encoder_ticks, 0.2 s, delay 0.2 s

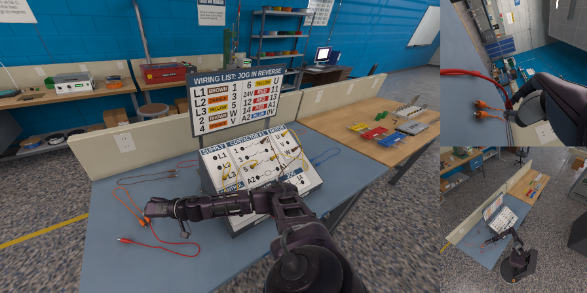R joints 37 52 -65 103 -17 -12 45, 544 -113 69, 70 14 -70, 37 78 51, 3, tips 12 29 104, 13 50 105, 6 38 53, -8 36 47, -18 35 43. Torso joints 720. Base. Head -43 35. Camera 115 -63 608, 60 -56 -58, -69 -73 0
2468,2640,1305,3224,1853,1917,2557,3,12,29,104,13,50,105,6,38,53,-8,36,47,-18,35,43,720,0,0,2048,1556,2447

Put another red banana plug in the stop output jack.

2379,2637,1406,3274,1847,1818,2611,0,13,37,102,14,41,103,6,38,53,-9,35,48,-18,35,43,720,0,0,2048,1558,2448
